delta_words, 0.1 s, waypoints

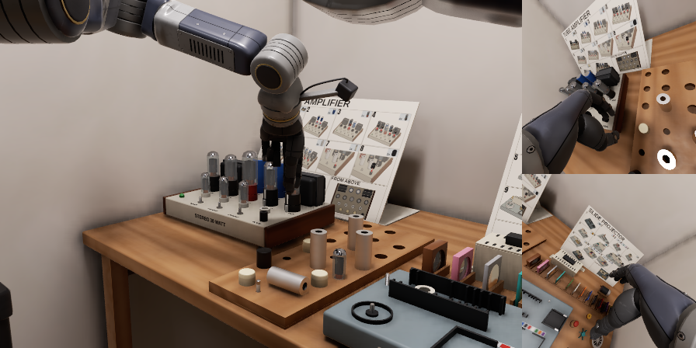R 402 10 485, 0 100 0, 69 0 73, 96, tips 15 -12 123, 21 106 124, 4 106 125, -13 107 122, -28 104 102. L 54 202 839, 0 100 0, -11 0 -99, 30, tips 15 -25 125, 24 -69 126, 6 -70 126, -10 -40 66, -21 -39 59. Base. Camera 342, 0 22 98, 100 0 0

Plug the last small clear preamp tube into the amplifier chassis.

R right 0 tipaway 0 L right 29 near 54 cw 13t500500500i500500500m500500500r500500500l500500500 B500500500
